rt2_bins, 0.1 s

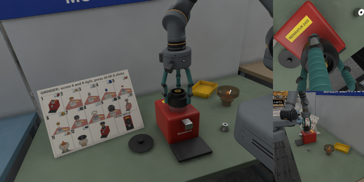R 423 188 192, 1 -1 -100, -1 -100 1, 82. Base. Camera -139 465 542, 88 -18 -44, -25 -96 -12

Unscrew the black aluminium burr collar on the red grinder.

0 128 128 133 128 128 128 112 128 128 128
